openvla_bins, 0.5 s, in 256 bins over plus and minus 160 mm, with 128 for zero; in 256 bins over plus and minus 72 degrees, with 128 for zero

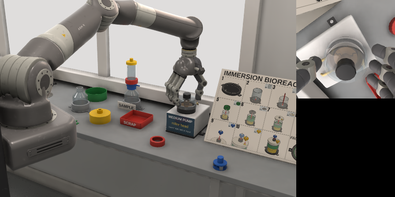R 158 -6 1595, -1 93 37, -91 14 -39, 85, tips 0 -55 176, 30 53 178, 0 53 178, -30 53 178. Camera 725, 1 -93 -36

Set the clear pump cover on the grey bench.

129 128 128 128 130 129 97 128 141 129 128 120 129 128 120 129 128 120 129
